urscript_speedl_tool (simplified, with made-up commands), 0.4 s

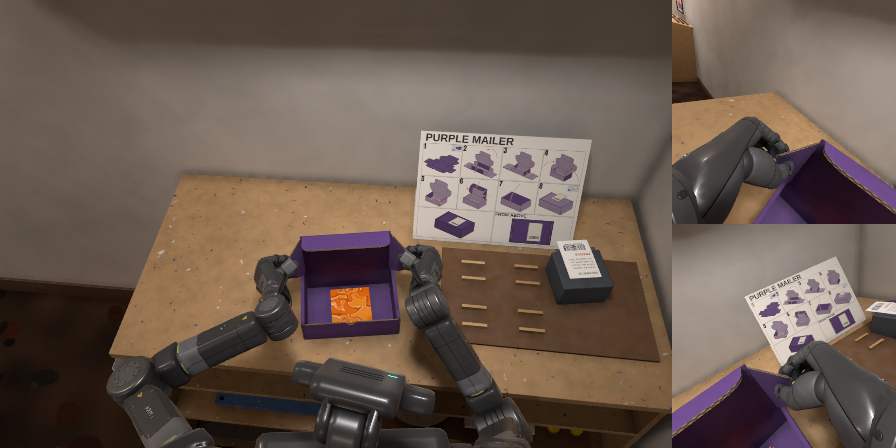R 108 1069 771, -52 57 64, 77 -2 64, 0, tips 15 41 124, 21 54 125, 4 55 125, -13 59 120, -28 52 109. L -158 1069 759, 46 56 69, 83 2 -56, 0, tips 15 -39 123, 20 -53 125, 4 -53 125, -12 -54 120, -28 -50 109. Base. Camera 1241, -4 77 63, 100 5 0

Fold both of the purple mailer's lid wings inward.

right: speedl(in_tool([0.003, -0.016, 0.004, -0.06, 0.00, 0.04]), a=5)
right: rq_move(255)
right: set_thumb([0.000, 0.000, 0.000])
right: set_index([0.000, 0.000, 0.000])
right: set_middle([0.000, 0.000, 0.000])
right: set_ring([0.000, -0.003, 0.002])
right: set_little([0.000, 0.000, 0.000])
left: speedl(in_tool([0.001, 0.017, 0.004, 0.05, 0.00, -0.05]), a=5)
left: rq_move(255)
left: set_thumb([-0.002, 0.001, 0.001])
left: set_index([0.000, 0.002, -0.001])
left: set_middle([0.000, -0.002, 0.003])
left: set_ring([0.000, 0.000, 0.000])
left: set_little([0.000, 0.000, 0.000])
set_base([0.000, 0.000, 0.000])
